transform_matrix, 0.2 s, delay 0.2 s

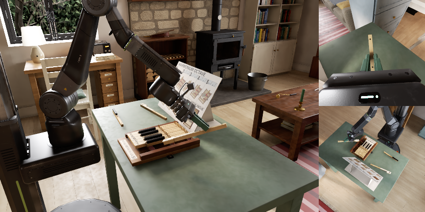R 534 -363 147, 53 -58 -62, -65 -75 14, 11. Base. Camera 14 -1006 581, 42 82 -39, 89 -46 -3
matrix: 0.544 -0.647 0.534 0.534 -0.323 -0.749 -0.579 -0.363 0.774 0.143 -0.617 0.147; gripper: 0.011
base: 0.000 0.000 0.000

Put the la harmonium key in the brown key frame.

matrix: 0.663 -0.398 0.634 0.468 -0.301 -0.917 -0.261 -0.284 0.686 -0.018 -0.727 0.131; gripper: 0.000
